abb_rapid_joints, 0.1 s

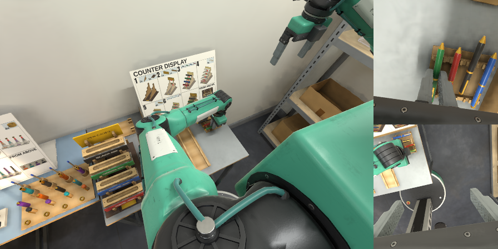R joints 74 53 -53 128 -83 115 -107, 437 -246 1254, 0 0 -100, 0 -100 0, 110. L joints 53 2 -92 70 55 -76 -14, 514 -94 811, 0 0 -100, 100 6 0, 10. Torso joints 805. Base. Camera 120 272 1580, 49 -25 -83, -39 -92 5
T_ROB_R: MoveAbsJ [73.6,52.7,-52.5,127.8,-83.0,115.1,-106.6], vmax, fine, tool0;
T_ROB_R: g_MoveTo 110.0;
T_ROB_L: MoveAbsJ [53.0,1.8,-91.5,69.6,55.4,-75.6,-13.7], vmax, fine, tool0;
T_ROB_L: g_MoveTo 9.9;
Set_torso [805.5];
Set_base [0.0,0.0,0.0];

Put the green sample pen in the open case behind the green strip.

T_ROB_R: MoveAbsJ [73.6,52.6,-52.6,127.8,-82.9,115.1,-106.5], vmax, fine, tool0;
T_ROB_L: MoveAbsJ [55.3,5.0,-89.9,77.0,56.5,-79.8,-11.6], vmax, fine, tool0;
T_ROB_L: g_MoveTo 8.5;
Set_base [0.1,0.0,0.0];
